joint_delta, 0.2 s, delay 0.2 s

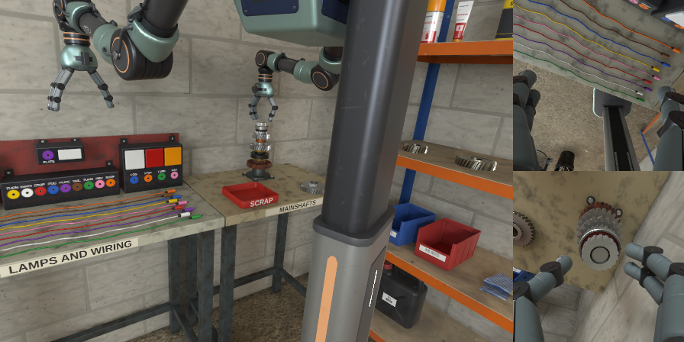R joints 22 40 77 37 -101 -13, 500 -507 271, 0 0 -100, 100 8 0, 57, tips 0 -38 145, 12 36 146, -12 36 146. L joints 42 -7 73 -5 -115 92, 607 186 340, 0 0 -100, 0 -100 0, 126, tips 0 75 145, 12 -74 147, -12 -74 147. Torso joints 918. Base. Camera -284 598 449, 56 -77 -30, -80 -60 6

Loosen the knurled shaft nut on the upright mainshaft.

R497487482484518864501t500499500i500500500m500500500 B500500500
